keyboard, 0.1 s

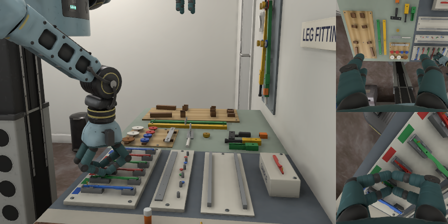R -153 305 686, -5 100 7, 84 0 54, 0, tips 19 -7 108, 19 7 108, -19 8 109, -19 -8 109. L 59 -93 1083, 0 100 0, -13 0 -99, 112, tips 19 66 131, 19 -66 131, -19 -66 131, -19 66 131. Base. Camera 316, 0 23 97, 100 1 0

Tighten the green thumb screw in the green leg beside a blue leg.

R> r1 e1 z2 thumb 0 -2 0 index 0 2 0 middle 0 4 0 ring 0 -3 0
